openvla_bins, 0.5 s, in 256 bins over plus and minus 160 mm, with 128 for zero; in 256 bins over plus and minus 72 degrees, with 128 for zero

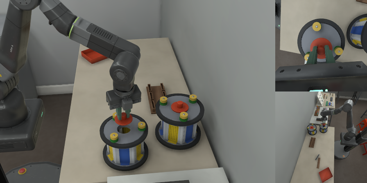R -51 85 1069, -4 70 71, 93 -24 29, 20. Base. Camera 903, -2 -81 -59

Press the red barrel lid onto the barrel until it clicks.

128 147 143 128 128 128 1 128 128 128
